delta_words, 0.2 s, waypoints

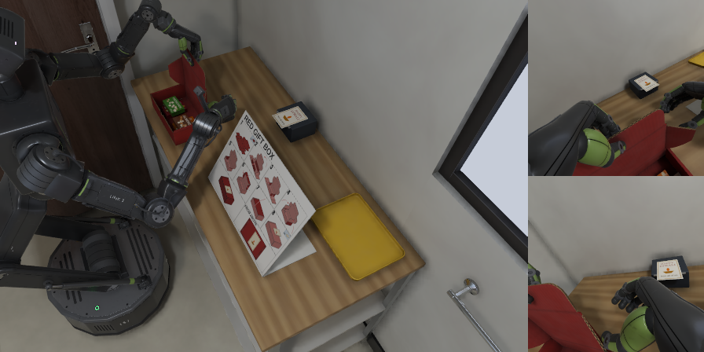R -142 1013 1106, -39 53 75, 88 -2 47, 45, tips 15 18 124, 21 78 125, 4 78 125, -13 79 121, -28 81 109. L -224 938 1229, 13 94 -31, -93 1 -37, 0, tips 16 -40 124, 21 -52 125, 5 -50 126, -12 -48 121, -27 -49 109. Base. Camera 1188, 2 79 61, 100 -3 0

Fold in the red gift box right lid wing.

R left 16 down 1 away 6 ccw 3 open 4t500495500i500500500m500500500r500500500l500499500 L down 3 tipaway 0t496474488i499513494m500508496r500503498l500500500 B500500500
